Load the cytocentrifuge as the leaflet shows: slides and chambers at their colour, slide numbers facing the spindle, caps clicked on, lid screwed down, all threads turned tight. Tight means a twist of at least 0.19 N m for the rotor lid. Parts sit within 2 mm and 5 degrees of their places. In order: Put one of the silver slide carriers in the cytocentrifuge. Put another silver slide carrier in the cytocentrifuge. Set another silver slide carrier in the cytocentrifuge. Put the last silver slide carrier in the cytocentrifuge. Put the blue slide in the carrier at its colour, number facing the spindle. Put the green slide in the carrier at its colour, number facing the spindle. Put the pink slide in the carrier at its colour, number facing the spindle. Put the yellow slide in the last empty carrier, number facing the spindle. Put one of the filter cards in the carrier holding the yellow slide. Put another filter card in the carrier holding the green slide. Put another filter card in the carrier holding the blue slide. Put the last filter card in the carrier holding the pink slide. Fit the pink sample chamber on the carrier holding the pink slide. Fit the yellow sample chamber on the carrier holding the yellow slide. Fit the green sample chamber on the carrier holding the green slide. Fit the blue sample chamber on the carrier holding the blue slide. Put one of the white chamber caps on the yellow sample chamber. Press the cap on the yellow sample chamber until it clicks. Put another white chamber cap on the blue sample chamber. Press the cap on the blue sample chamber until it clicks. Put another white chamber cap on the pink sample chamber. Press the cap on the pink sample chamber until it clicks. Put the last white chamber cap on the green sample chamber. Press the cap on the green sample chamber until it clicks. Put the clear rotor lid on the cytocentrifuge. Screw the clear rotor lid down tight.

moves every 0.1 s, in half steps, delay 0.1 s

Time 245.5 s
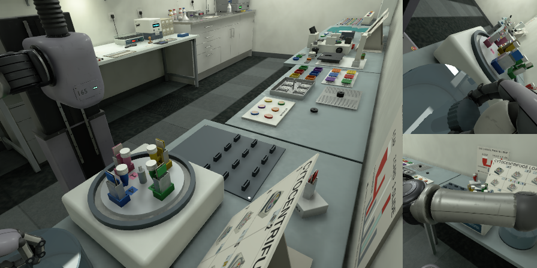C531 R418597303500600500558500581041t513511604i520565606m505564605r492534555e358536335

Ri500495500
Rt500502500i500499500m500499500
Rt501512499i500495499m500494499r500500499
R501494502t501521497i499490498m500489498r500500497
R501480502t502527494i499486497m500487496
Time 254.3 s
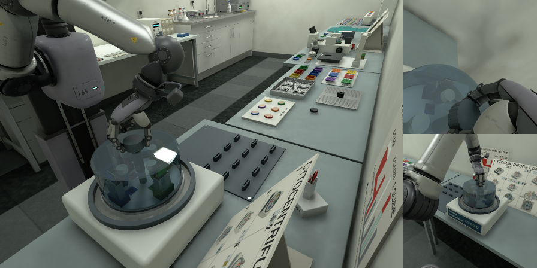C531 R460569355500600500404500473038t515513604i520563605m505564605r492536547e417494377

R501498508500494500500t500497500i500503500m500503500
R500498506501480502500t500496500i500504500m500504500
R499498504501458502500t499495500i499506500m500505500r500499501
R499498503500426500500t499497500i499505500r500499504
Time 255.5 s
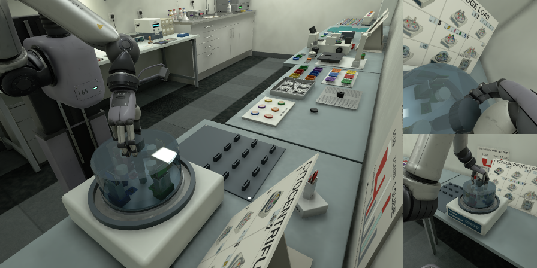C531 R461569356500600500512500401051t513507604i520571605m505571605r492533555e396481377

R499500504500366500500
R501500502499376498500e409542414
R501500502499388498500
R501498502499398498500
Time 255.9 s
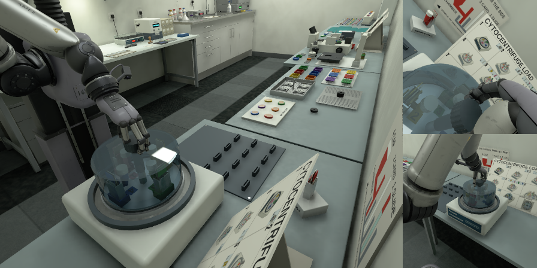C531 R460569356499600500580501440051t513507604i520571605m505571605r492533555e379483364

R502498499499402498500
R503498501500404500500
R502500499500400500500
R500500500497394499500
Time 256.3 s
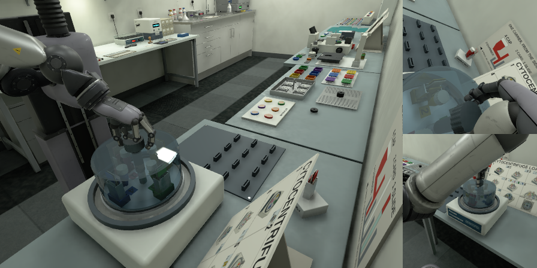C531 R461569356500600501599500489051t513507604i520571605m505571605r492533555e369498348

R500498500499388498500
R499498503499378498500
R501498504500368500500
R501498504501362497500
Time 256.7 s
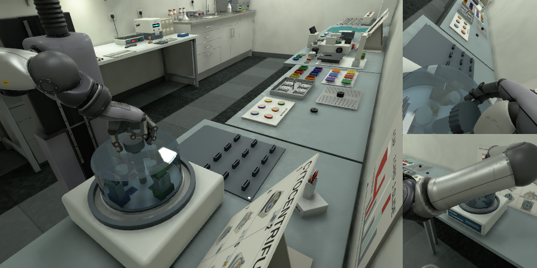C531 R460569356499600500582501557051t513507604i520571605m505571605r492533555e370514339

R502498506501360497500e606532504
R499498504502364499500
R499500504500370500500
R499498504500394500500
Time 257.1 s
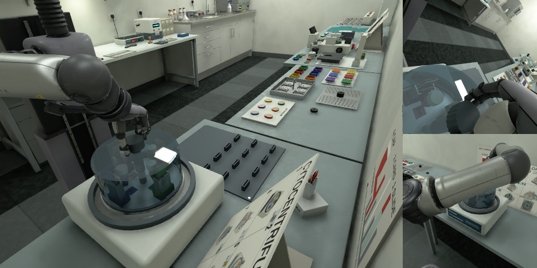C531 R461569356500600500514500599051t513507604i520571605m505571605r492533555e388520339

R499498504500420500500
R499498503500454500500
hold
hold
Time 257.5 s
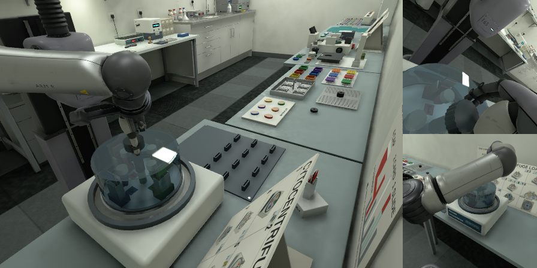C531 R461569356500600500461500592051t513507604i520571605m505571605r492533555e400521343

hold
hold
Rt499506500i500495500m500495500
hold
Ri500495500
